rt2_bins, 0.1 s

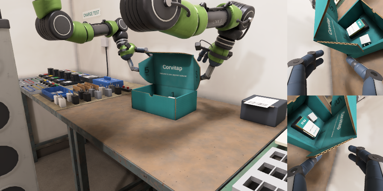R 574 -110 185, 36 75 -56, 53 32 78, 67, tips 0 -43 145, 12 41 146, -12 41 146. L 538 177 183, 47 -68 -56, -65 17 -74, 57, tips 0 37 146, 12 -37 146, -12 -37 147. Base. Camera -136 -575 299, 63 73 -26, 75 -66 -3

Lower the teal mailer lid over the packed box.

0 126 135 129 122 132 125 119 128 128 128 128 128 128 128 128 128 128 120 129 133 132 130 120 128 128 128 128 128 128 128 128 128 128 128 128
